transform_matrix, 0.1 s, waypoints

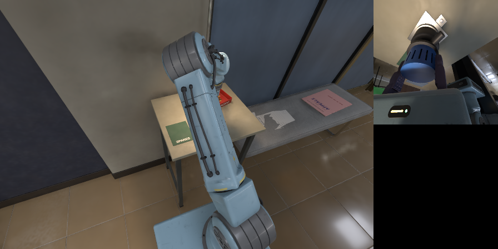R 570 -174 127, 0 0 -100, -55 -84 0, 56. Base. Camera 13 157 680, 63 -23 -75, -35 -94 0
matrix: 0.838 -0.546 0.001 0.570 -0.546 -0.838 -0.002 -0.174 0.002 0.001 -1.000 0.127; gripper: 0.056
base: 0.000 0.000 0.000

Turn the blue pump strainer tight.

matrix: 0.753 -0.658 -0.003 0.566 -0.658 -0.753 -0.010 -0.171 0.004 0.009 -1.000 0.126; gripper: 0.046
base: 0.001 0.000 0.000
